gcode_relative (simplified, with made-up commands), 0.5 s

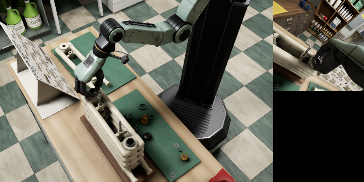R 642 -352 216, 0 0 -100, 84 -54 0, 23, tips 19 34 148, 31 76 150, 8 76 150, -14 52 68. Base. Camera 1227 77 1126, -56 -23 -79, -38 93 0

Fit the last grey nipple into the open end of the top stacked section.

G91 G1 X0.0 Y0.1 Z-0.7 A0.0 B0.0 C0.0 S28.1
M100 (thumb) 0.0 -13.2 2.8
M100 (index) 0.8 8.1 1.6
M100 (middle) 0.1 8.0 2.2
